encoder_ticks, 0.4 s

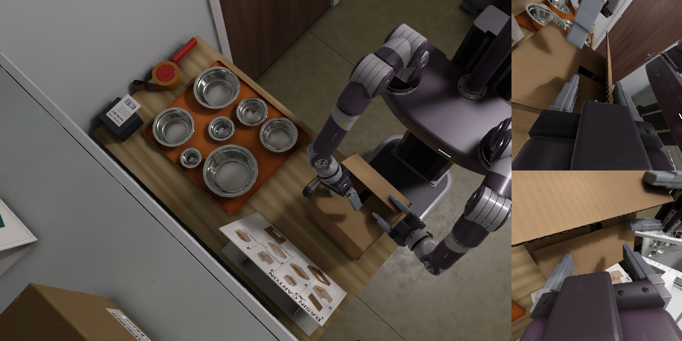R joints -1 21 37 87 -133 -46 -35, 454 -62 1090, -1 52 -85, 0 85 52, 93. L joints 10 42 31 90 -115 -80 42, 394 47 1093, -18 -94 -29, -90 5 43, 65. Torso joints 855. Base. Camera 860 86 2649, -17 -25 -95, -69 72 -7
2033,2289,2464,3038,536,1527,1645,93,2163,2529,2404,3069,741,1140,2529,65,855,0,0,2048

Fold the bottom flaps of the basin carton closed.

2035,2300,2465,3032,541,1521,1643,94,2147,2485,2422,3066,770,1230,2372,64,854,0,0,2048
